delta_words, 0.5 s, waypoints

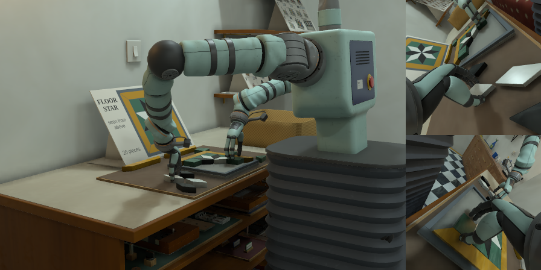R 111 372 1654, 1 100 0, -54 0 -84, 43, tips 13 10 105, 20 66 106, 5 66 106. L -88 394 1461, 0 100 0, -19 0 -98, 28, tips 13 -18 105, 20 -58 106, 5 -59 106. Base. Camera 423, 0 18 98, 100 0 0

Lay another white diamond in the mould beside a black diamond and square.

R right 0 open 8t500498500i500504500m500505500 L right 0 close 16t501488498i499505498m500506498 B500500500
